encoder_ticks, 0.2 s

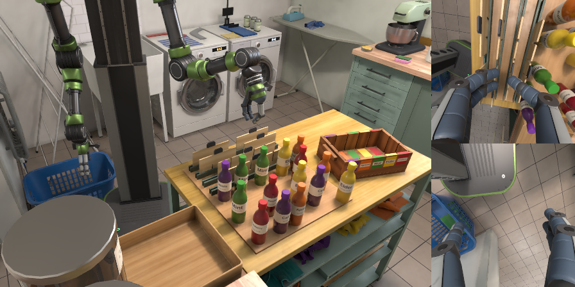R joints 3 -24 63 -2 -74 -2, 99 -224 696, 9 0 -100, 100 -1 9, 126, tips 0 -75 146, 12 74 147, -12 74 147. L joints 40 9 107 9 -82 166, 452 512 1096, -8 -3 -100, 91 40 -9, 14, tips 0 16 145, 12 -15 146, -12 -15 146. Torso joints 829. Base. Camera 1522 138 1731, -81 17 -56, 20 98 1
2083,1773,2770,2030,1207,2031,126,0,-75,146,12,74,147,-12,74,147,2500,2152,3269,2150,1111,3932,14,0,16,145,12,-15,146,-12,-15,146,829,0,0,2048

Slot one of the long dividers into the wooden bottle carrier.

2078,1772,2771,2032,1206,2034,126,0,-75,146,12,74,147,-12,74,147,2502,2152,3269,2152,1111,3931,14,0,16,145,12,-15,146,-12,-15,146,829,2,-1,2025
